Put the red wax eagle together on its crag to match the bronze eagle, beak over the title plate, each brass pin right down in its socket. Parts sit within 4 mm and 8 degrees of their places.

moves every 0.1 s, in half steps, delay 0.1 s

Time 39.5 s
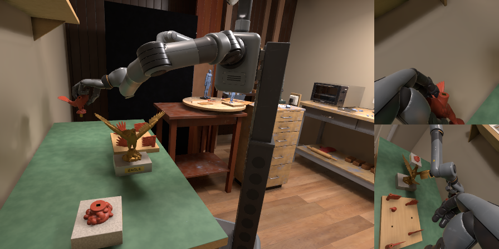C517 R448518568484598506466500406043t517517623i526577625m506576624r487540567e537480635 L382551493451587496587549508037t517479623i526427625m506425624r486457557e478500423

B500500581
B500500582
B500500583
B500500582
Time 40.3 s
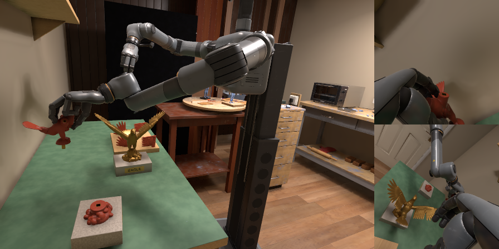C517 R435518502483598497515500401043t517517623i526577625m506576624r487540567e482480603 L413551404458587474573549548037t517479623i526427625m506425624r486457557e530501388

B500500569
B500500564
B500500559
Lt503480495 B500500552
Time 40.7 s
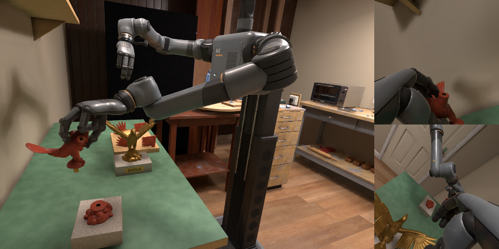C517 R439518472484598494535500406043t517517623i526577625m506576624r487540567e464480581 L439551373465587465561549562037t517479623i526427625m506425624r486457557e557501382

L499498502 B500500546
R499500504 L498498503 B500500539
B500500532
B500500524
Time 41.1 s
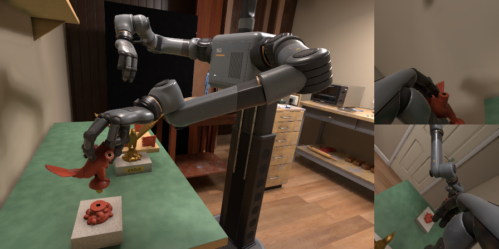C517 R446518453485598492549500413043t517517623i526577625m506576624r487540567e455480565 L460551355470587461551549571037t517479623i526427625m506425624r486457557e575501381

B500500516
R499498504 L498498503 B500500508
L498498503498500499500
hold
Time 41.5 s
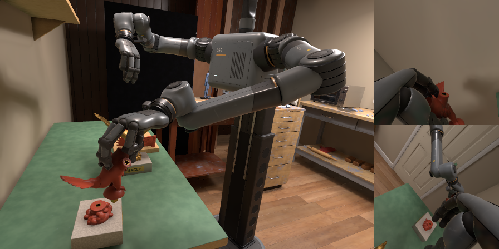C517 R449518447485598491553500415043t517517623i526577625m506576624r487540567e452480558 L469551349472587459547549573037t517479623i526427625m506425624r486457557e582501381

hold
R500500500
hold
hold
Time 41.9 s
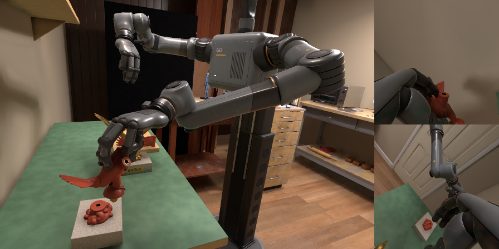C517 R449518447485598491553500415043t517517623i526577625m506576624r487540567e452480559 L468551349473587458547550573037t517479623i526427625m506425624r486457557e582501381

hold
hold
R500508497498498503500 L497502508500504500500
R499518492494494505500 L493508512500508500500
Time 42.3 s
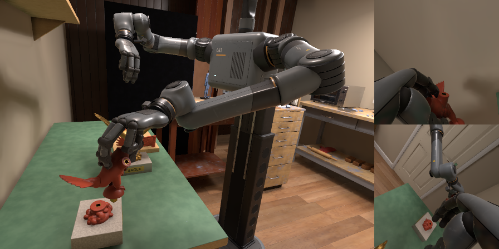C517 R449518447485598490553500415043t517517623i526577625m506576624r487540567e452480559 L468551349473587459548550573037t517479623i526427625m506425624r486457557e582501381

R498532486490490510500 L487516520500514500500
R496542479486488515500 L479520527500520500500
R494552475483486519500 L473526535500526500500
R495560471479484521500 L470530540500530500500
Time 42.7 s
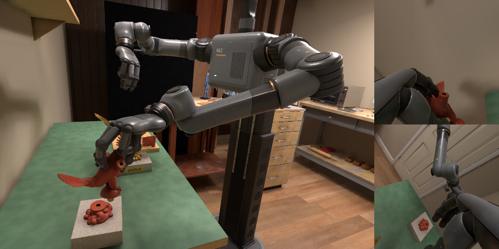C517 R448526443477595480560498420043t517517623i526577625m506576624r487540567e452484559 L464555354468587462556549566037t517479623i526427625m506425624r486457557e582502382

R495564471479482521500 L470532543500532500500
R493564470477482523500 L470532543500534500500e492510504
R493566470477482523500 L469532544500534500500e486512505
R493566470477482523500 L467530543500532500500e487518508
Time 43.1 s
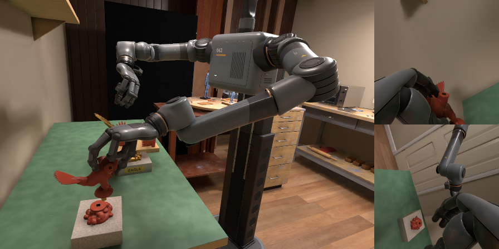C517 R446540435466586462571496429043t517517623i526577625m506576624r487540567e452493558 L457562364460587471571549550037t517479623i526427625m506425624r486457557e580505383

R493566470479482521500 L469532541500530500500e486522509
R492562471479482521500 L471528538502530501500
R492556474480484520500 L476528532502526501500
R496546479485488516500 L482524524500518500500
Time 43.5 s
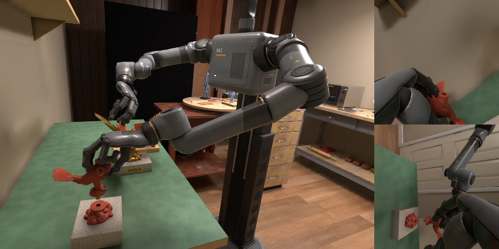C517 R444554428460572444580498440043t517517623i526577625m506576624r487540567e453503556 L450569373455587481581549533037t517479623i526427625m506425624r486457557e577510385

R498532486489492512500 L491520516500510500500
R497520490492494507500 L497518508500506500500
L500512500
R500502500 L500502500502500501500
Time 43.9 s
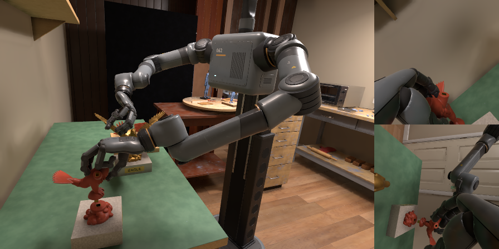C517 R443560424458564436583500445043t517517623i526577625m506576624r487540567e455508553 L448574376454587484583549526037t517479623i526427625m506425624r486457557e575515387

R502500501500500500500
L502498501
hold
hold
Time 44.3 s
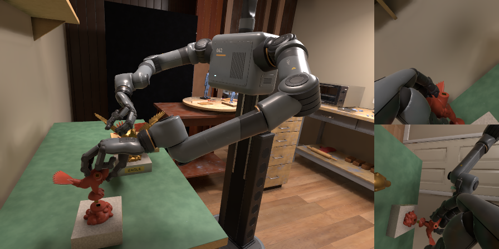C517 R443560424458564436584500445043t517517623i526577625m506576624r487540567e455508553 L448574376454587485583549527037t517479623i526427625m506425624r486457557e575516387

L500500500t501480495
L502506501500502500500
L503508502500504500500
L505510504
L502510504500502500500
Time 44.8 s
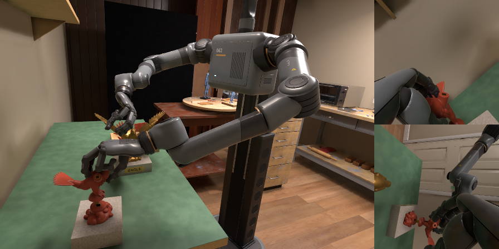C517 R443560424458564436584500445043t517517623i526577625m506576624r487540567e455508553 L448576376454587485583549526037t516479623i526427625m506424624r486457557e575517388

L500510503
L502510501
L502510501
L500510500
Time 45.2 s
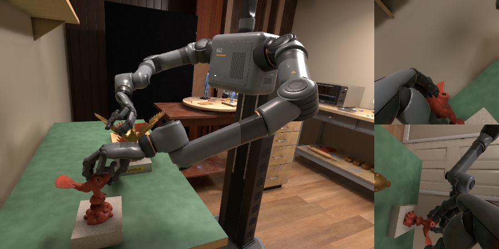C517 R443560424458564436584500445043t517517623i526577625m506576624r487540567e455508553 L449578377453587486584549525037t516479623i526427625m506424624r486457557e576519389

L500510500
L502510501
L502510501
L500510500
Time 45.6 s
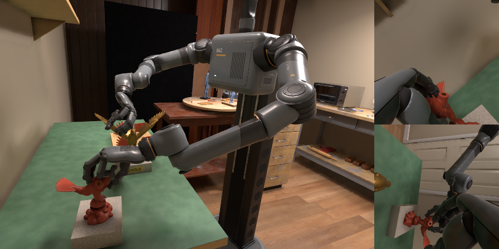C517 R443560424458564436584500445043t517517623i526577625m506576624r487540567e455508553 L449581377454587486584549525037t516479623i526427625m506424624r486457557e576522390

L500508500
L500506500
L500504500
hold
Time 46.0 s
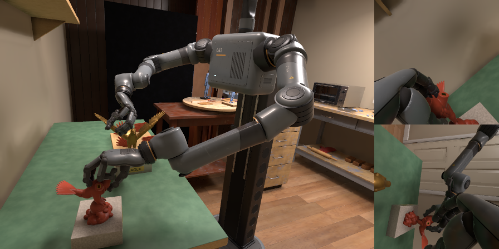C517 R443560424458564436584500445043t517517623i526577625m506576624r487540567e455508553 L449582377453587486584549525037t516479623i526427625m506424624r486457557e575524392

hold
Lt502481496m500507499
Lt501491498i500505499m500503499
Lt500501500i500499500m500501500
Lm500499500
Lt500502500i500499500m500499500
Lt500502500i500498500m500498500
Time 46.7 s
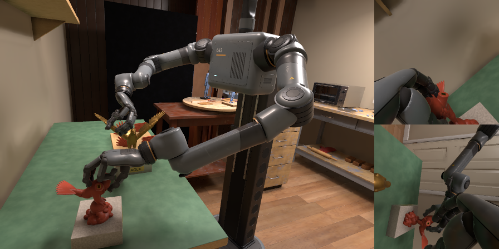C517 R443560425458564436584500445043t517517623i526577625m506576624r487540567e455508553 L449583377453587486584549525040t516481623i526425625m506423625r486457557e576524392

Li500498500m500498500
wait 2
Lt500501500i500499500m500501500r500501503
Lm500502500r500501505
Lt500501500r500501505
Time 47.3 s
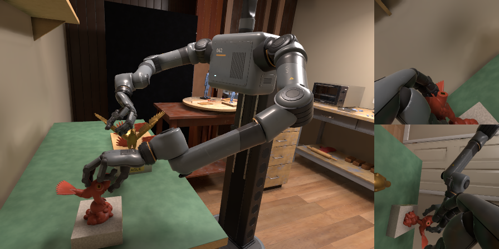C517 R443560425458564436584500445043t517517623i526577625m506576624r487540567e455508553 L449583377453587486584549525044t516482623i526423625m506421625r487458557e575524392

Lr500501505
Lt501501500r500501504
R501498508501500498500 L504494501t501507500i501494500m500494500r500501503
R503494522504502495500 L510482503t500507500m500493500r500500502
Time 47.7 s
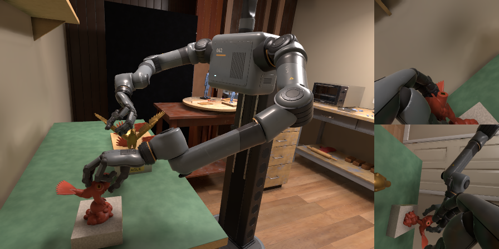C517 R443560424458564436584500445043t517517623i526577625m506576624r487540567e455508553 L449583377453587486584549525045t516483623i526422625m506422625r487459564e575524392

R505490544508506493500 L517464508r500500502e515458474
R503484565510510490500 L524450508m500498500
R506482582512514484500e507452563 L530446510i500499500
R507486596515516481500e514446571 L532446511498500499500m500501500
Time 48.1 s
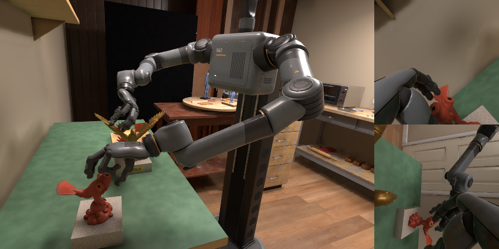C517 R444558434459570441581498441043t517517623i526577625m506576624r487540567e455504561 L452576378453587486584549525057t517490623i527417625m506415625r487460566e579517387

R507490603517516481500 L531456509495500496500
R509498604519516479500 L535474504490500493500
R507506603519516479500 L540492500484500488500
R505512602519516479500 L546502499481502483500
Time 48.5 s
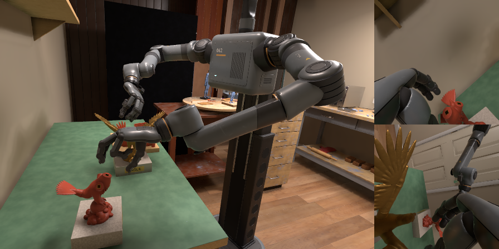C517 R446556456464582455573495431043t517517623i526577625m506576624r487540567e460492577 L460567380456588482585548523058t517490623i527416625m506416625r487460567e585506383

R505514602519516479500 L551508499476502479500
R507516603519516479500 L556508500474500478500e512456491
R506520605519516479500 L558508499474500478500e512462494
R504522604519516479500 L558510499474500478500e511466496
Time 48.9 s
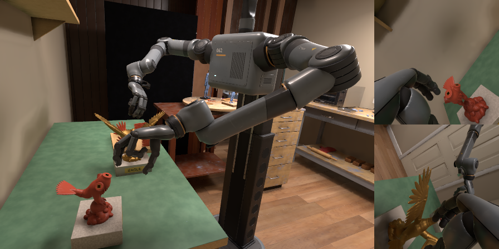C517 R447560480473592471563494422043t517517623i526577625m506576624r487540567e468480588 L471568379468589467591538515058t517490623i527416625m506416625r487460567e589497380

R503530598516516479500 L558510499473500477500e510474497
R504542594515516481500 L557510498473500477500
R505556586516514482500 L557512498474500478500
R502570577515512484500 L557510501474500478500
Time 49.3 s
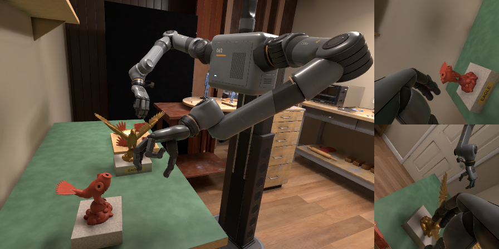C517 R449567502484598485552495415043t517517623i526577625m506576624r487540567e475470593 L485570378483584449596525508058t517490623i527416625m506416625r487460567e592491380

R502582567512510487500 L557510501473500477500
R501586561511508488500 L556512500473500479500
R503582552510508490500 L551512499476500482500
R502572544508506493500 L544510498481500483500
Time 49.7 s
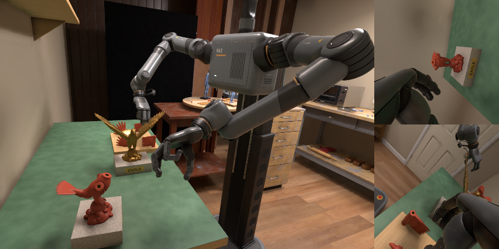C517 R450584518494600495544498410043t517517623i526577625m506576624r487540567e474475594 L498572377495573432599511504058t517490623i527416625m506416625r487460567e595490380

R502556534506504495500 L534506498485500486500e500496500
R500536523505504496500 L523504500490500490500e496494499
R500520513 L510502500494500495500
hold
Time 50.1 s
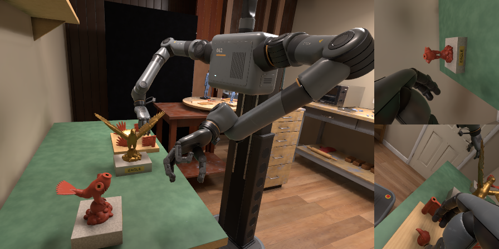C517 R450597526499600500541501409043t517517623i526577625m506576624r487540567e473482594 L506573376502565424600501503058t517490623i527416625m506416625r487460567e595490380

hold
hold
hold
R502508497498502499500t500503500i500497500m500497500
R503516492496502499500t500505500i500495500m500495500
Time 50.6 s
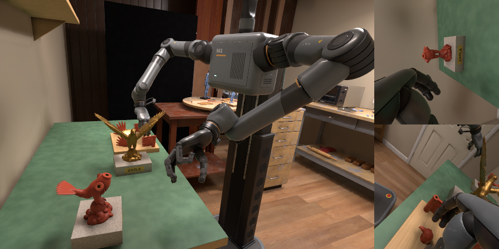C517 R450598526499600501541501409043t517517623i526577625m506576624r487540567e473483594 L507574376502564423600500503058t517490623i527416625m506416625r487460567e595490380

R502526494496502499500t500505500i500495500
R501532496t500504500i500495500m500495500
R503528500t500504500i500495500m500496500
R502518501i500495500m500495500e493510492
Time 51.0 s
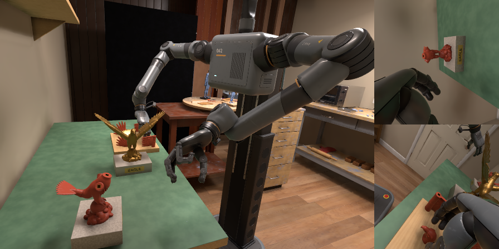C517 R451603525500600498539498408033t517522623i526571625m506571624r487540567e472488593 L506574377502564423600500503058t517490623i527416625m506416625r487460567e595490380

R500508500t500504500i500495500m500495500
Rt500504500i500495500m500495500
Rt500504500i500495500m500495500
Rt500504500i499495500m500495500
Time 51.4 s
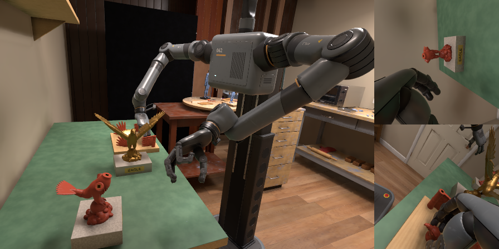C517 R451606525500600498539498408022t517526624i525565625m506565624r487540567e471489592 L506574377502564423600500503058t517490623i527416625m506416625r487460567e595490380

Rt500504500i499495500m500495500
Rt500504500i499494500m500501500
Rt500501500i500498500m500499500
Rt501508498i500495498m500495498r500500499
